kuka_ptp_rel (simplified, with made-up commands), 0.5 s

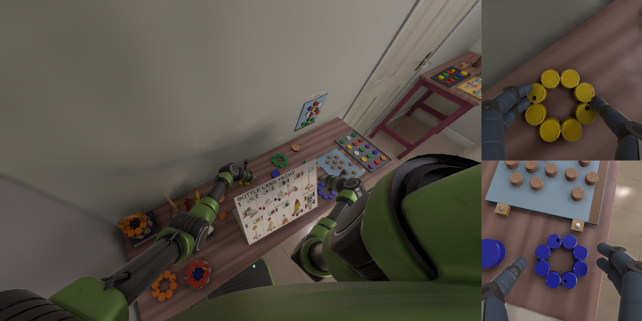R joints 60 -1 90 41 -72 70, 372 -594 907, 20 -39 -90, -84 -54 5, 100, tips 0 -59 146, 12 58 147, -12 58 146. L joints -35 28 43 47 -50 62, 574 -178 869, 44 -17 -88, -46 -89 -5, 83, tips 0 50 145, 12 -49 147, -12 -52 146. Torso joints 790. Base. Camera 101 -21 1783, 53 -15 -83, -27 -96 0

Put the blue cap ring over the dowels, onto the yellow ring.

R: PTP_REL {A1 0.02, A2 1.14, A3 -6.06, A4 1.45, A5 3.32, A6 -3.23}
R: GRIP(100.1)
L: GRIP(68.7)
